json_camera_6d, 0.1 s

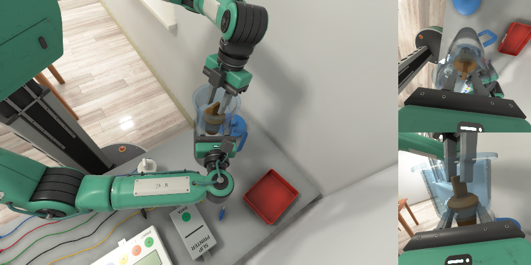R 44 -39 603, -2 -84 54, 100 -1 2, 53. L 46 -77 540, -21 67 72, 67 63 -39, 36. Base. Camera 1507, 2 -54 -84
{"right": {"position": [0.044, -0.039, 0.603], "rotation": [0.016, -0.542, -0.840, 1.000, -0.007, 0.023], "gripper": 0.053}, "left": {"position": [0.046, -0.077, 0.540], "rotation": [0.709, -0.403, 0.579, 0.674, 0.628, -0.388], "gripper": 0.036}, "base": [0.000, 0.000, 0.000]}

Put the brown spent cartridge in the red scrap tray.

{"right": {"position": [0.044, -0.039, 0.603], "rotation": [0.014, -0.541, -0.841, 1.000, -0.007, 0.021], "gripper": 0.043}, "left": {"position": [0.046, -0.070, 0.551], "rotation": [0.709, -0.403, 0.579, 0.674, 0.628, -0.389], "gripper": 0.036}, "base": [0.000, 0.000, 0.000]}
